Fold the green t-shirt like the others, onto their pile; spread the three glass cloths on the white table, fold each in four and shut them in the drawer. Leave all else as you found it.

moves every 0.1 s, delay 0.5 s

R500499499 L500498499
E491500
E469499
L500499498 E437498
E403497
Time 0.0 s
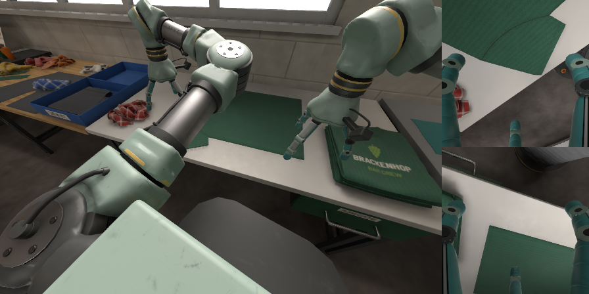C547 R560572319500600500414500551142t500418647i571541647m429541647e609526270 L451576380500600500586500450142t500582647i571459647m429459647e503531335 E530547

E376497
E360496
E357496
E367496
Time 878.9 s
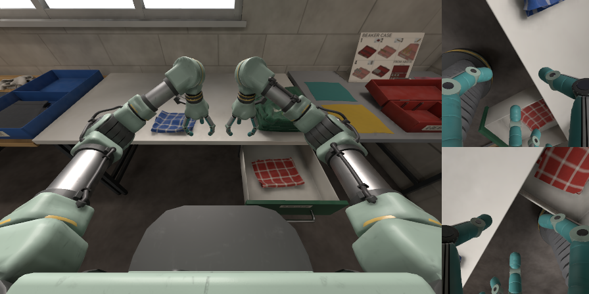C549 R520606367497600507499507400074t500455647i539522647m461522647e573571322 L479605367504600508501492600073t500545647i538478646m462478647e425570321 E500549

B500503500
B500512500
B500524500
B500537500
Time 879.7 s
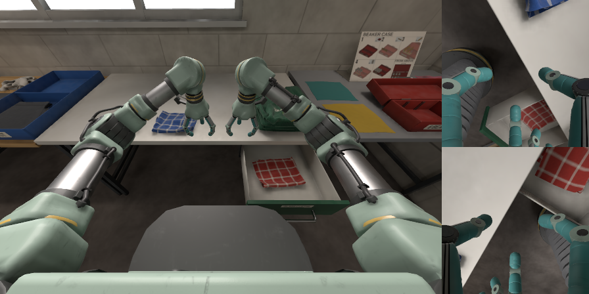C549 R519606367496600507499507400074t500455647i539522647m461522647e571571322 L478605367503600507501493600073t500545647i538478646m462478647e422570321 E500549

B500563500
L501498499 B500560500
B500554500
B500545500
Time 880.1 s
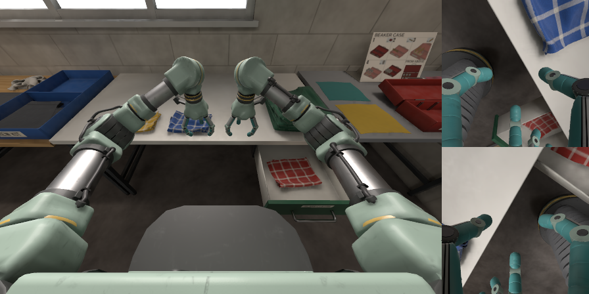C549 R519606367497600507499507400074t500455647i539522647m461522647e576571322 L478606367504600507501493600073t500545647i538478646m462478647e428570321 E500549

B500534500
B500522501
hold
hold
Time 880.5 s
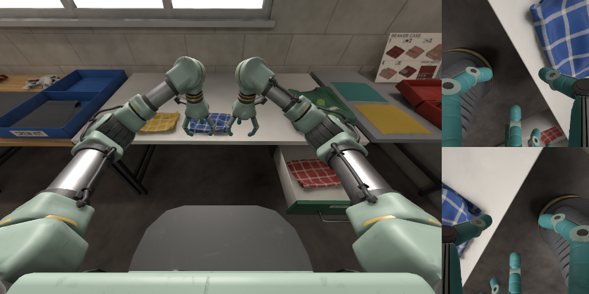C549 R520606367497600507499507400074t500455647i539522647m461522647e577571322 L479606367504600507501493600073t500545647i538478646m462478647e429570321 E500549

hold
hold
hold
hold
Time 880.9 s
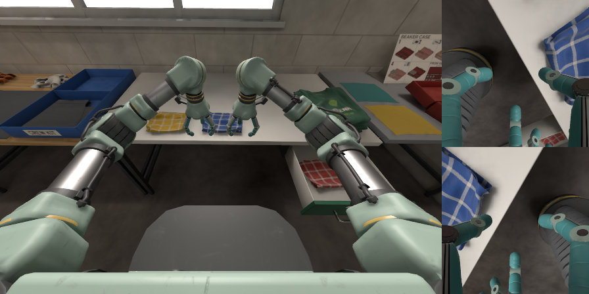C549 R521606367497600507499507400074t500455647i539522647m461522647e576571321 L480606367504600507501493600073t500545647i538478646m462478647e428570322 E500549

hold
hold
hold
R501499503t500501500i499500500m501500500 L501499503t500504500i504498500m496498500
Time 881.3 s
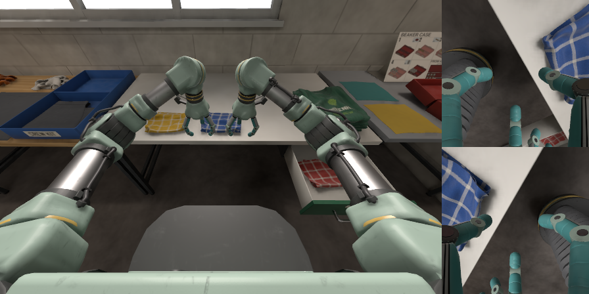C549 R520606367496600507499507400074t500455647i539522647m461522647e573571322 L479605367503600507501493600073t500545647i538478646m462478647e424570321 E500549

R500500507499500500500t500505499i494497499m506497499 L501500508499500500500m496497500
R500502514498500500500t500501500i499500500m501500500 L501502516498500500500t500504500
R500503519497500500500 L502503522498500500500m498499500
R501504523497500499500 L502504526497500501500
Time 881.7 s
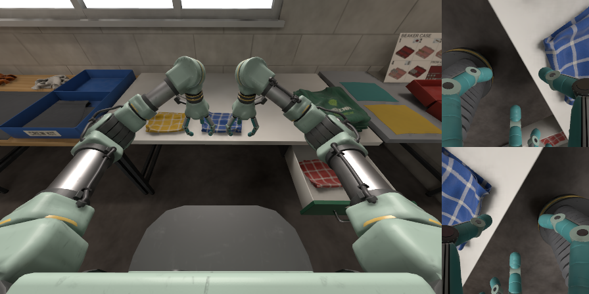C549 R520606367497600507499507400074t500455647i539522647m461522647e574571322 L479605367504600507501493600073t500545647i538478646m462478647e425570321 E500549

R501505523497500499500i501500500 L503506526497500501500
R501507522497500499500 L502508525497500501500
R500509520 L502510524498500501500
R500513518499500500500 L502512522
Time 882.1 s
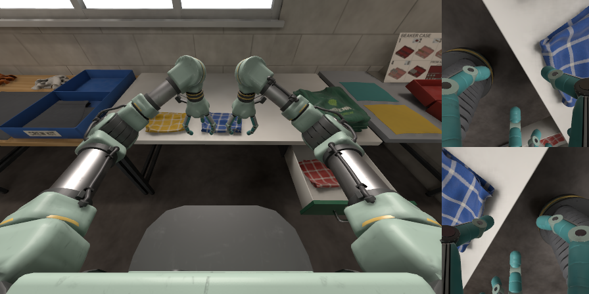C549 R520606371497600505499505400069t500457646i537522646m464521646e570571322 L479606372504600505501495600081t500549647i542476646m458475647e429570322 E500549

R501516515 L503515520
R502520512 L502519515
R501522508 L501521510
R501520504 L500520505
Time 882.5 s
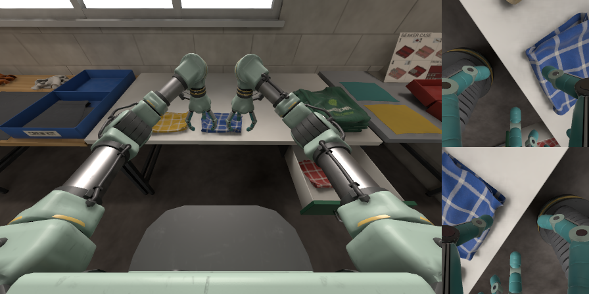C549 R520609378497600501499501400071t500456647i538522646m463522647e564570323 L480609380503600501501499600082t500549647i542476646m457476647e437569323 E500549

R500516501 L500516501
R500509499 L500510499
R500504498500500500500
hold
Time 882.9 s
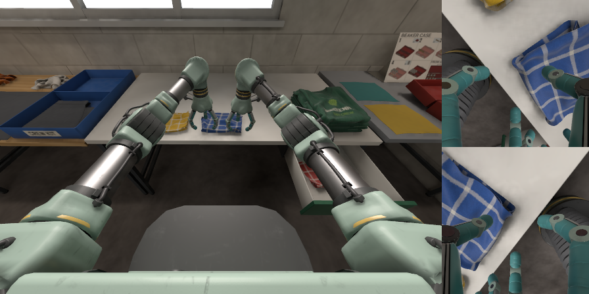C549 R521614384497600500499500400071t500456647i538522646m463522647e557571324 L481614386503600500501500600082t500549647i542476646m457476647e447567324 E500549

hold
hold
hold
hold
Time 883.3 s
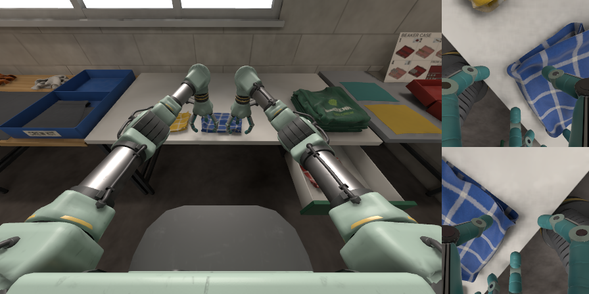C549 R520620385497600500499500400071t500456647i538522646m463522647e555574323 L481620388502600501501499600082t500549647i542476646m457476647e450569324 E500549

R500497497 L499498496
L499498495
hold
R500498497
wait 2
R501500497 L500499497
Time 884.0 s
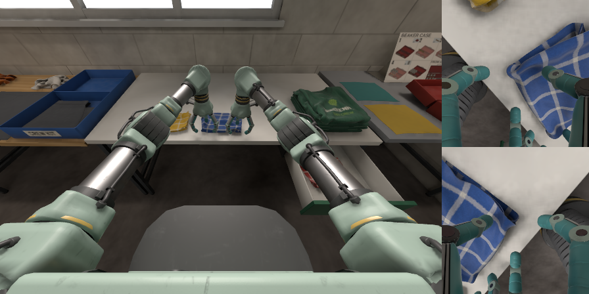C549 R520620385497600500500500400071t500456647i538522646m463522647e555574323 L481620388502600501501499600082t500549647i542476646m457476647e449570324 E500549

R500501497 L500500497
R500503497 L500502497
R500504497 L500504497
R500505497 L500506497
R500506498 L500506497
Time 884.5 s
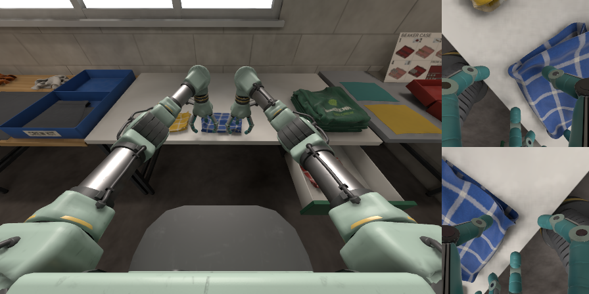C549 R520620385497600500500500400071t500456647i538522646m463522647e555574323 L481620388502600501501499600082t500549647i542476646m457476647e449570324 E500549

R500506498 L500506497
R500506498 L500506497
R500506497 L500506497
R500506497 L499506497
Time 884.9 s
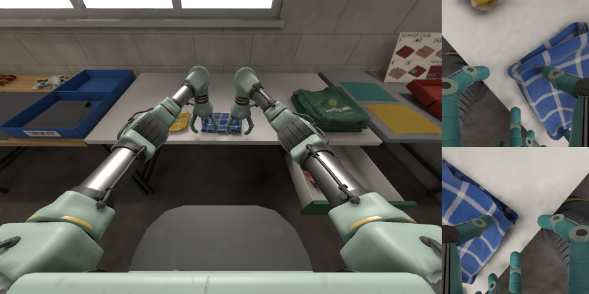C549 R520621385497600500500500400071t500456647i538522646m463522647e555575323 L481621388502600501501499600082t500549647i542476646m457476647e449571323 E500549

R500505497 L499505497
R500503498 L499504497
hold
R500500498
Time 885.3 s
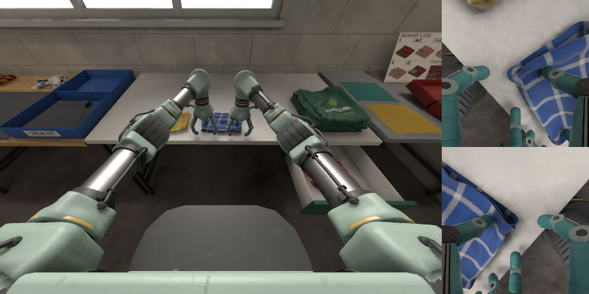C549 R520624385497600500499500400071t500456647i538522646m463522647e555576322 L481624388502600501501499600082t500549647i542476646m457476647e449572323 E500549

hold
hold
Rt500504500i497498500m504498500 Lt500496500i496502500m504502500
Rt500505500i496498500m504497500 Lt500495500
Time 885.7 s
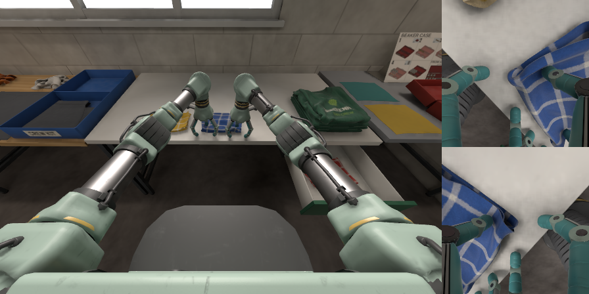C549 R520626385497600500500500400071t500457647i538522646m463522647e554577322 L481626388502600501501499600082t500549647i542476646m457476647e449573323 E500549

Ri496498500m504497500 L500499498t500495500i496502500m504502500
Rt500505500i496498500m504497500 Lt500495500i496502500m504502500
Rt500505500i496498500m504497500 Lt500495500i496502500m504503500
Rt500505500i496498500m505497500 Lt500495500i496502500m504503500
Rt500505500i496498500m505498500 Lt500495500i496502500m505503500
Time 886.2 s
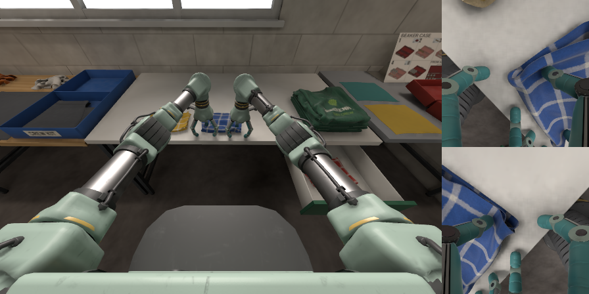C549 R520626385497600501499501400068t500458647i537521646m464521647e554577322 L481626388502600501501499600079t500548647i541477646m459476647e449573323 E500549

Rt500505500i496497500m505498500 Lt500495500i496502500m505502500
Rt500505500i496497500m505498500 Lt500495500i496503500m505502500
Rt500505500i496498500m504497500 Lt500495500i496503500m505503500
R500500498t500504500i496498500m504497500 Lt500495500i496502500m505503500
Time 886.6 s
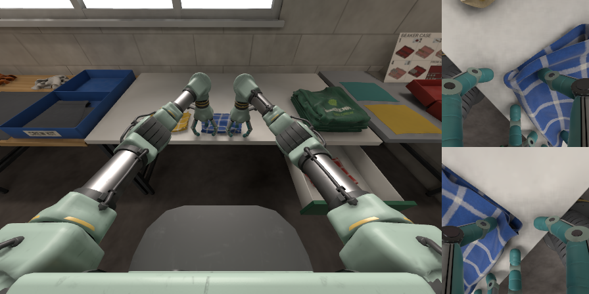C549 R520626385497600501500501400057t500463646i532519646m469518647e554577322 L481626388502600501501499600069t500543647i536479646m463479647e450573323 E500549

Rt500504500i496498500m504497500 Lt500495500i496502500m505503500
Rt500504500i496498500m505497500 Lt500495500i496502500m505503500
Rt500504500i496498500m505497500 Lt500495500i496502500m505503500
Rt500504500i496498500m505497500 Lt500495500i496502500m505503500
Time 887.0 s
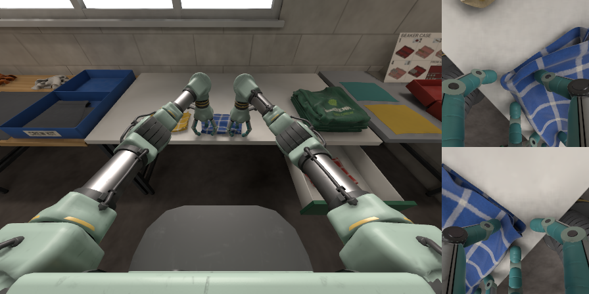C549 R520626385497600501500501400045t500469646i527516646m475515647e554577322 L481626388502600501501499600058t500538647i532482646m469482647e450573323 E500549

Rt500504500i496498500m505497500 Lt500495500i496502500m505503500
Rt500504501i496497500m505497500 Lt500495500i496502500m505503500
Rt500504501i496497500m505497500 Lt500495500i496503501m505503500
Rt500504500i496497500m505497499 Lt500495500i496503500m505503499
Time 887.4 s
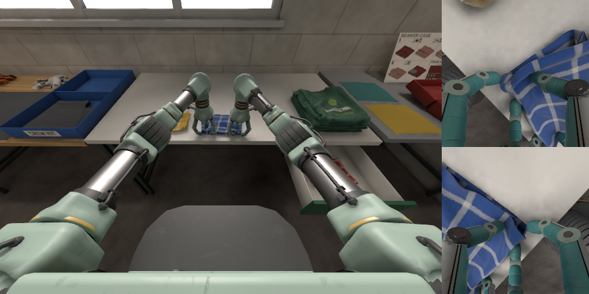C549 R520626385497600501500501400035t500474646i523513646m480512647e554577322 L481626388502600501501499600046t500533647i527484646m474485647e450573323 E500549

Rt500505500i496498500m505497500 Lt500495500i496503500m506503499
Rt500505500i495498500m505497500 Lt500494500i495503500m505503500
Rt500505500i495498500m505497500 Lt500495500i495503500m504503500
Rt500505500i495497500m506496499 Lt500494500i495503500m504503500
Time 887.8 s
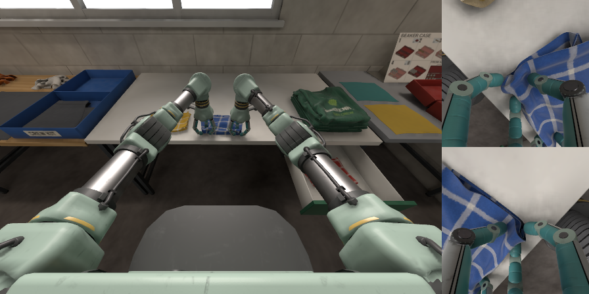C549 R520626385497600501500501400023t500479647i518510647m485508647e554577322 L481626388502600501501499600034t500527647i522487647m480488647e450573323 E500549

Rt500501500i495497500m507496499 Lt500494500i495503500m505503500
Ri494497499m508495498 Lt500494499i495503499m506503499
Ri494496499m508495498 Lt500494499i494503499m506504499
Ri493496499m504497498 Lt500499499i494504499m506504499
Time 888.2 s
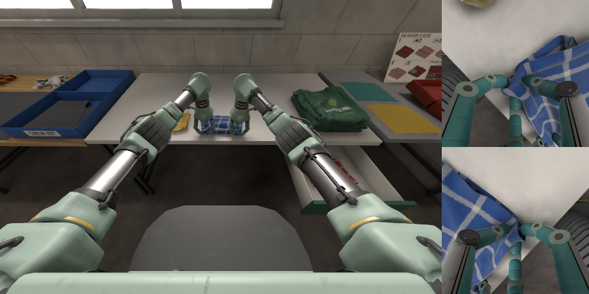C549 R520626385497600501500501400015t500483647i514508647m489507648e554577322 L481626388502600501501499600024t500522647i518489647m485491647e450573323 E500549

L499500497m506504499
Rt500511495i486492491m517491489 Li495504500m507504499
Rt500520490i476486481m529484479 Li494504499m503502498
Rt500526484i468482471m537480468 Li493504499
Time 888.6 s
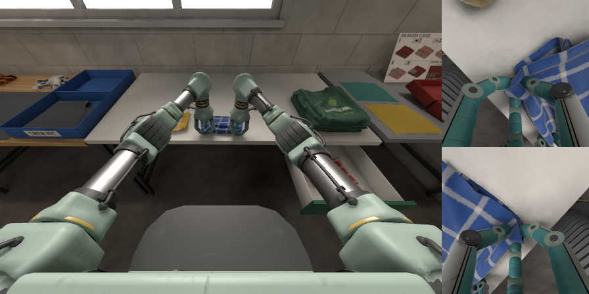C549 R520626385497600501500501400010t500484647i511507648m491505649e554577323 L481626388502600501501499600015t500517647i514492647m488493648e450573323 E500549

Rt500524485 Li495502498m505503498
Ri469483473 Lt500490495i485508490m518509490
Rm535482470 Lt500480490i474514480m529515480
Lt500475485i467518471m535518470
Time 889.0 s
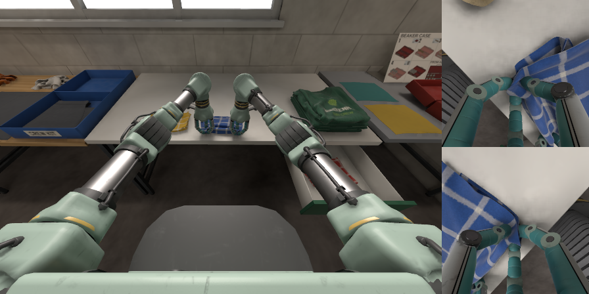C549 R520626385497600501500501400005t500486646i509504648m492503648e554577323 L481626388503600501501499600011t500518647i511494648m491495649e450573323 E500549

Lt500477487i469517473
Lt500478487
L499499499m533517472
R501500499
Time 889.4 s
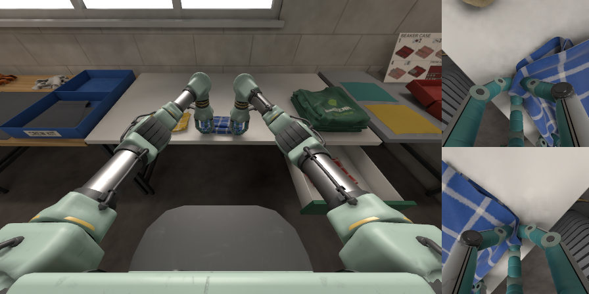C549 R520626385497600500500500400004t500487646i508504647m493503648e554577323 L481626388502600501501499600006t500515645i509496647m491498648e450573323 E500549

hold
L499500499
R500500499
hold
R501500499 L500499499
R501500499
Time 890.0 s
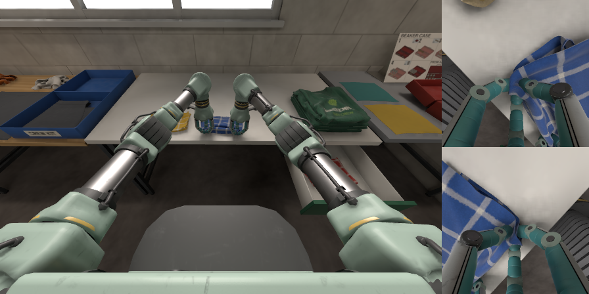C549 R520626385497600500500500400004t500487646i508504647m493503648e554577323 L481626388502600501501499600004t500514645i508496647m492498647e450573323 E500549

R501500500
hold
L499500499
R501500499
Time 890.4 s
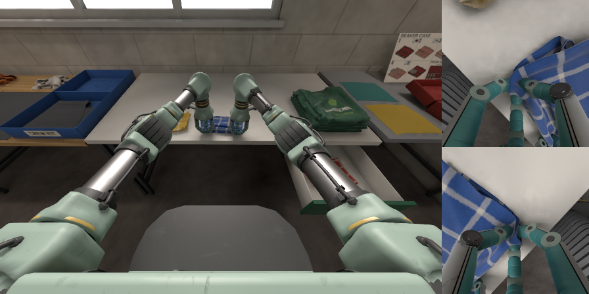C549 R520626386497600500500500400004t500487646i508504647m493503648e553576323 L481626388502600501501499600004t500514645i508496647m492498647e451572323 E500549

hold
hold
R501500499 L500499499
hold
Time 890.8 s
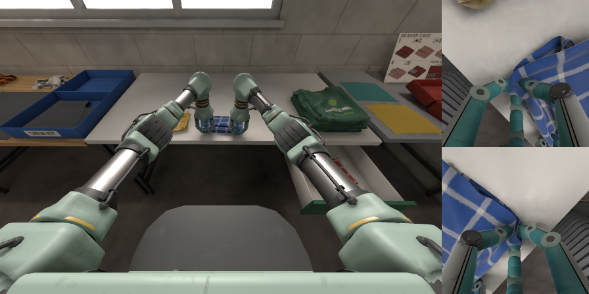C549 R520626386497600500500500400004t500487646i508504647m493503648e553576323 L481626389502600501501499600004t500514645i508496647m492498647e451572323 E500549

R501500499
R501500499
R501500499 L499499498
R501500499 L499499499
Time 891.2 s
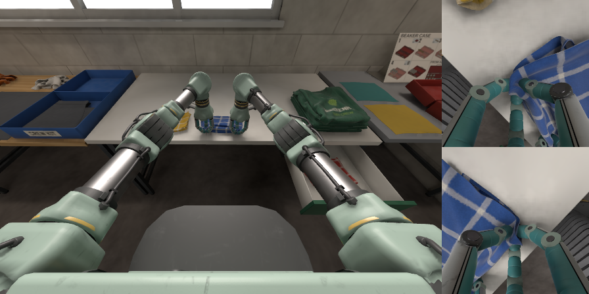C549 R520626386497600500500500400004t500487646i508504647m493503648e552575323 L481626389502600501501499600004t500514645i508496647m492498647e452571324 E500549

R501500499
hold
R501500499 L499500498
hold
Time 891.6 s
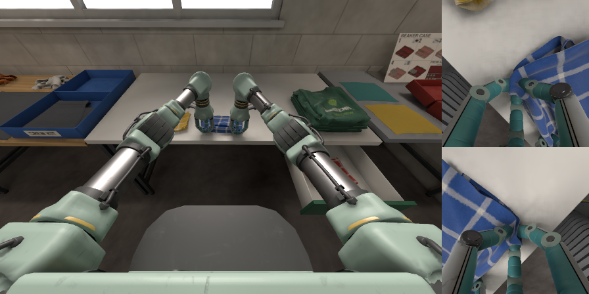C549 R520626387497600500500500400004t500487646i508504647m493503648e552575323 L481626390502600501501499600004t500514645i508496647m492498647e453571324 E500549

R501500499 L500499498
L500499498
R501500499 L500499499
hold
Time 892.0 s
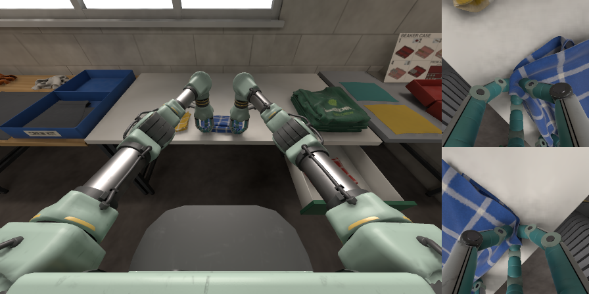C549 R520626387497600500500500400004t500487646i508504647m493503648e551574323 L481626390502600501501499600004t500514645i508496647m492498647e453570324 E500549

hold
hold
R501500498
hold
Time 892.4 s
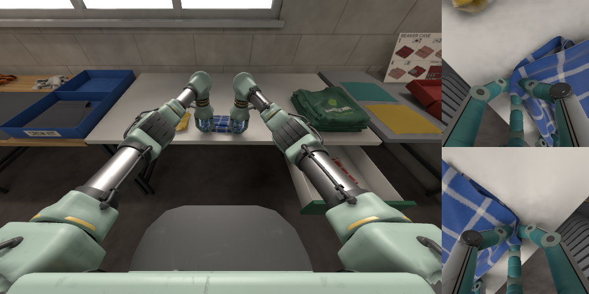C549 R520626388497600500500500400004t500487646i508504647m493503648e551574323 L481626390502600501501499600004t500514645i508496647m492498647e454569324 E500549

hold
R501497498501500500500 L499496496501500500500
R501492499503500500500 L499492496502500500500
R501486499504500500500 L499486495504500499500
R501480500506500500500 L499480495505500499500
R501476500506500500500 L499476494506500499500
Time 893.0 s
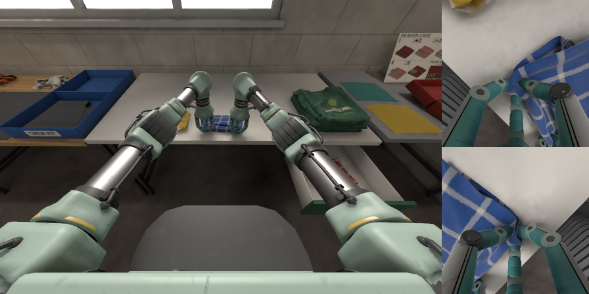C549 R520626388497600500500500400004t500487646i508504647m493503648e551574323 L481626391502600501501499600004t500514645i508496647m492498647e455569324 E500549

R501475500506500501500 L499474495506500499500
R501475500506500501500 L499475496506500500500
R501475501506500501500 L499476497506499500500
R501475502506500500500 L500476498506499500500
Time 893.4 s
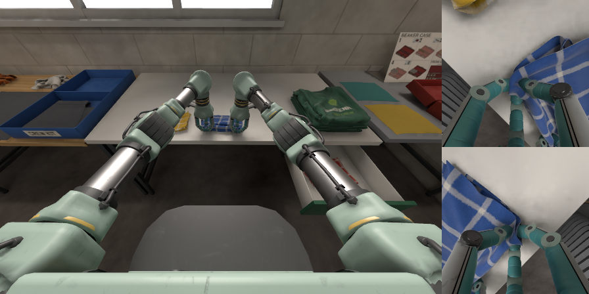C549 R520625388497600502500502400004t500487646i508504647m493503648e552574323 L481625390502600502501498600004t500514645i508496647m492498647e452570323 E500549

R500475502506500500500 L500475499506500500500
R500476502506501500500 L500475500506500499500
R500476501506501500500 L500475501506500500500
R501476502506500500500 L500475502506500500500
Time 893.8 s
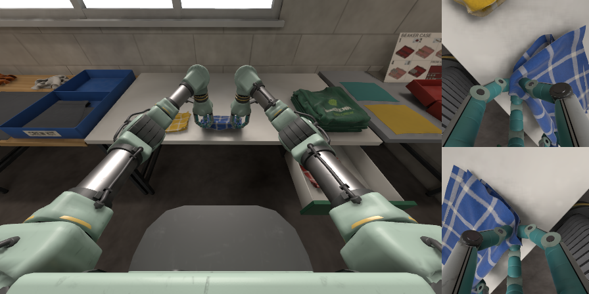C549 R520617389497600509500509400004t500487646i508504647m493502648e556574323 L481617390503600509501491600004t500514645i508496647m492498647e445572323 E500549

R500475502506500500500 L499476503506500500500
R500476502506500500500 L499476502506500500500
R500476501506500500500 L499476502506500500500
R501476500506500500500 L500475501506500500500
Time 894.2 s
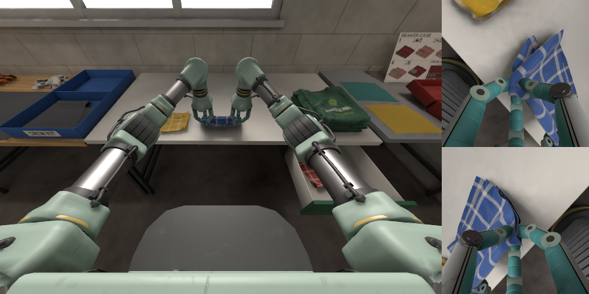C549 R520610390497599516500516401004t500487646i508504647m493502648e559572323 L481610390503599516500484599004t500514645i508496647m492498647e442571323 E500549

R501475499506500500500 L500475500506500500500
R501475498507500500500 L500476498507500500500
R500475496507500500500 L500476496507500500500
R500476493508500500500 L499476494508500500500
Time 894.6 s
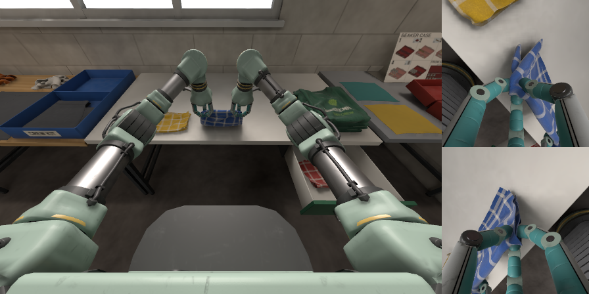C549 R520602392496597522499522403004t500487646i508504647m493502648e560569324 L481603392503597522500478597004t500514645i508496647m492498647e440568324 E500549

R500477491508500500500 L499476491508499500500
R500478488508501500500 L500478488508500500500
R500479487508501500500e508501499 L500479487508500500500
R500482487507500500500 L500483487507500500500
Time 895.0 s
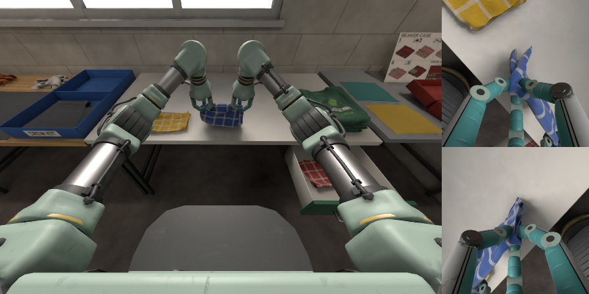C549 R520595393497596529499529404004t500487646i508504647m493502648e562567324 L481595393503596529500471596004t500514645i508496647m492498647e438565324 E500549

R500487488505500500500 L500487488505500500500
R500492492503500500500 L499492492
L500495495
hold
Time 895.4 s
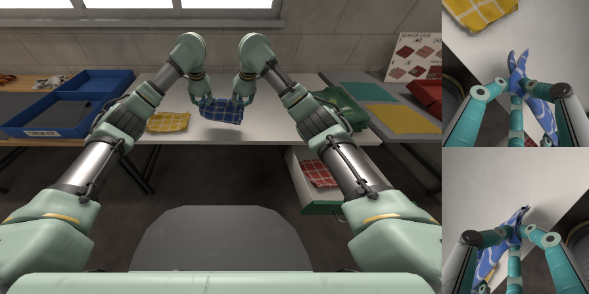C549 R520588391497593537499537407004t500487646i508504647m493502648e566565324 L481588391503593537500462593004t500514645i508496647m492498647e434564324 E500549

hold
hold
hold
hold
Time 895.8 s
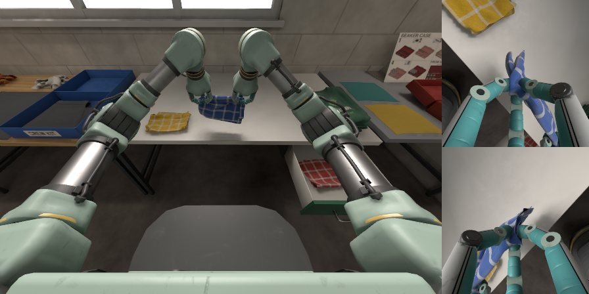C549 R520583388497590544499544410004t500487646i508504647m493502648e570565323 L481583388503590544500456590004t500514645i507496647m492498647e430563324 E500549

L500498500
R500498499
hold
hold
hold
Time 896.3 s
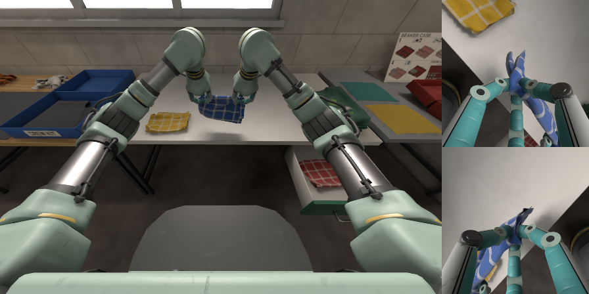C549 R520583388497590544499544410004t500487646i508504647m493502648e570565323 L481583388503590543500457590004t500514645i507496647m492498647e430563324 E500549

hold
hold
hold
hold
B500496500
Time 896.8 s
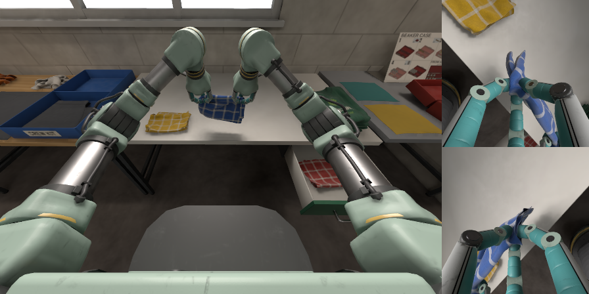C549 R520583388497590544499544410004t500487646i508504647m493502648e569565323 L481583388503590543500457590004t500514645i507496647m492498647e431563324 E500549

B500486500
L502498498501500500500 B500473500
B500460500
B500450500
B500443500
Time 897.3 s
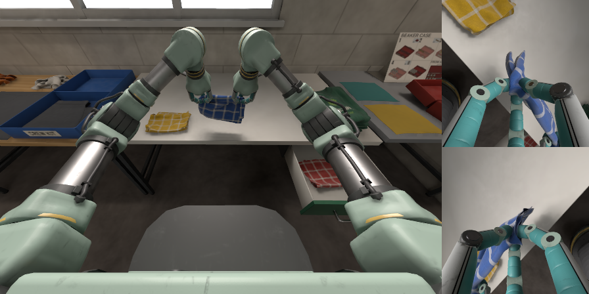C549 R520583388497590544499544410004t500487646i508504647m493502648e569565323 L481583388503590543500457590004t500514645i507496647m492498647e431563324 E500549

B500438500
R498498498 B501437500
B501438500
B500443499
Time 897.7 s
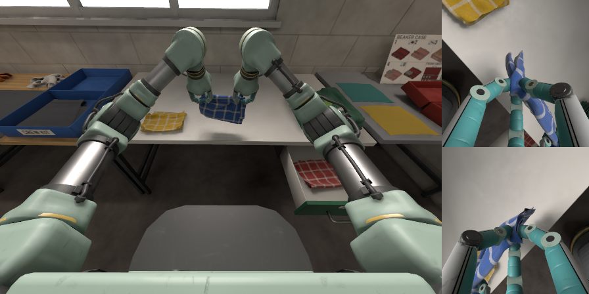C549 R522583388497590544499544410004t500487646i508504647m493502648e572565323 L482583388504590544500456590004t500514645i507496647m492498647e433563324 E500549

B500450500
B500460500
B500471500
B500484500
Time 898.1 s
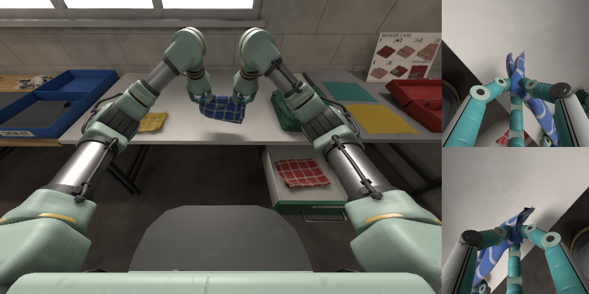C549 R520583388497590544499544410004t500487646i508504647m493502648e572565324 L481583388503590544500456590004t500514645i507496647m492498647e433563324 E500549

hold
hold
hold
hold
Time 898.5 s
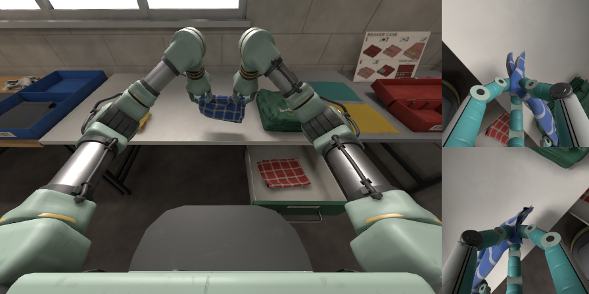C549 R520583388496590544499544410004t500487646i508504647m493502648e568565323 L480583388503590544500456590004t500514645i507496647m492498647e428563323 E500549

L504498498500500500500
hold
hold
hold
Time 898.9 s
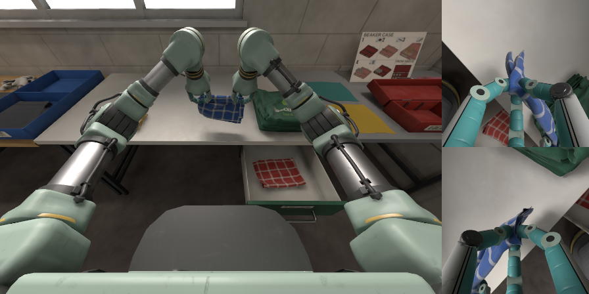C549 R520583388497590544499544410004t500487646i508504647m493502648e569565323 L481583388504590544500456590004t500514645i507496647m492498647e430563323 E500549

hold
hold
hold
hold
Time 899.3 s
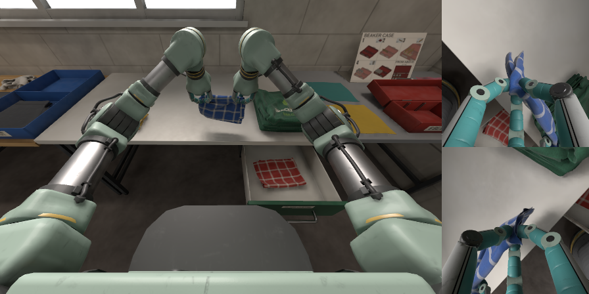C549 R520583388497590544499544410004t500487646i508504647m493502648e569565323 L481583388503590544500456590004t500514645i507496647m492498647e430563324 E500549

hold
hold
R504498494 L504498494
R509498489 L508498489
